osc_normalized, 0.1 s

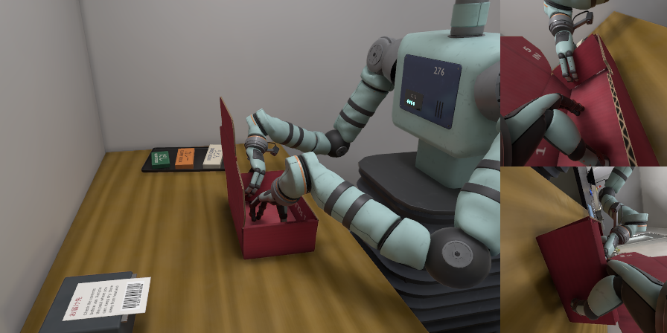R 465 -134 33, 46 17 -87, -7 99 15, 18, tips 12 26 103, 18 57 105, 3 56 105. L 436 7 14, 2 -2 -100, -50 87 -3, 79, tips 13 6 103, 18 -85 105, 3 -86 105. Base. Camera 620 700 481, -18 -90 -40, -98 19 0

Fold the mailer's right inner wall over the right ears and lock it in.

[0.004, -0.003, -0.005, 0.000, 0.000, 0.000, 1.00, 0.000, 0.009, -0.006, 0.002, -0.006, -0.006, 0.000, 0.000, 0.000, 0.000, 0.000, 0.000, 0.000, 0.000, 0.000, -0.60, 0.000, 0.000, 0.000, 0.000, 0.000, 0.000, 0.000, 0.000, 0.000, 0.000, 0.000, 0.000]
